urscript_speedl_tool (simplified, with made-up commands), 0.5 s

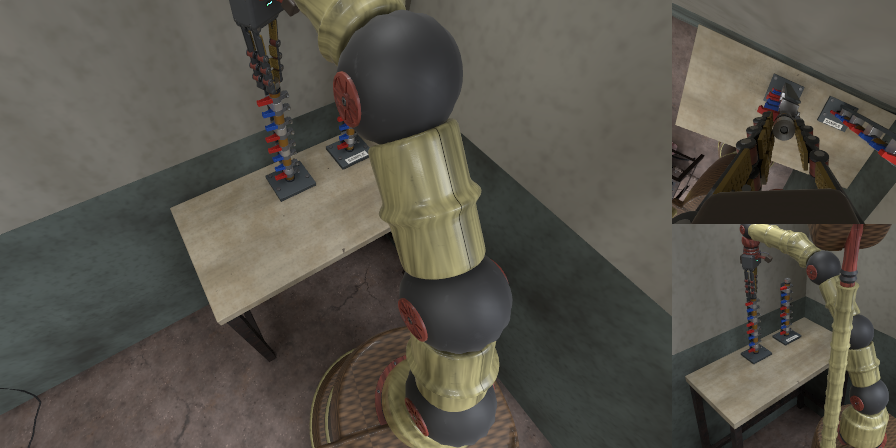R -137 426 628, -1 100 1, 54 0 84, 27. Base. Camera 1498, 0 85 52, 100 0 0

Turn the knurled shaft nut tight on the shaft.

speedl(in_tool([-0.001, 0.001, 0.000, 0.00, -0.01, 2.06]), a=5)
rq_move(227)
set_base([0.000, 0.000, 0.000])
